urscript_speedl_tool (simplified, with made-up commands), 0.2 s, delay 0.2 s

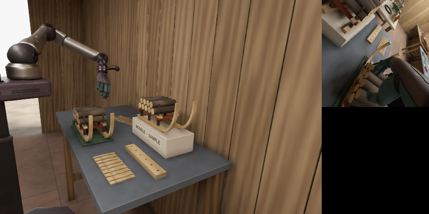R -344 240 1191, -21 98 -2, 52 10 -85, 47, tips 15 16 124, 23 77 125, 6 78 125, -10 40 66, -21 39 59. Base. Camera 465, 1 24 97, 100 -4 0

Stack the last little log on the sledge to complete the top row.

speedl(in_tool([0.020, -0.014, 0.027, -0.08, -0.05, -0.01]), a=5)
rq_move(130)
set_thumb([0.000, 0.000, 0.000])
set_index([0.000, 0.000, 0.000])
set_middle([0.000, 0.000, 0.000])
set_ring([0.000, 0.000, 0.000])
set_little([0.000, 0.000, 0.000])
set_base([0.000, 0.000, 0.00])
